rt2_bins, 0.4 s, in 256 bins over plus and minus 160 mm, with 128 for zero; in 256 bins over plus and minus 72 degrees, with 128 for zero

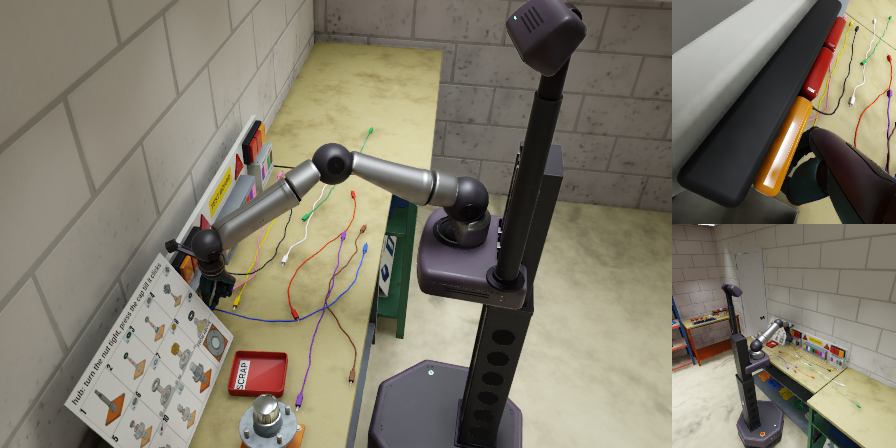R 673 272 921, 11 41 -91, 2 -91 -41, 6, tips 15 37 124, 25 58 126, 5 57 125, -10 42 59, -22 41 53. Base. Camera 83 1267 2070, 19 -76 -62, -97 -24 0

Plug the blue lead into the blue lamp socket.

0 127 128 130 128 128 128 190 127 112 132 128 138 129 128 138 131 128 128 131 128 127 130 128 128 128
